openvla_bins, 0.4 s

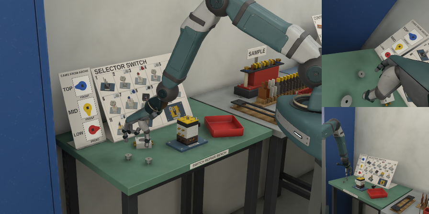R -88 123 1621, -1 93 36, -88 -18 43, 46, tips 15 5 125, 15 89 126, 6 43 74. Base. Camera 757, 0 -93 -36

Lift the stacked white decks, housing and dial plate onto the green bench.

186 90 153 128 154 138 124 128 128 128 128 128 128 128 128 128 128 128 128
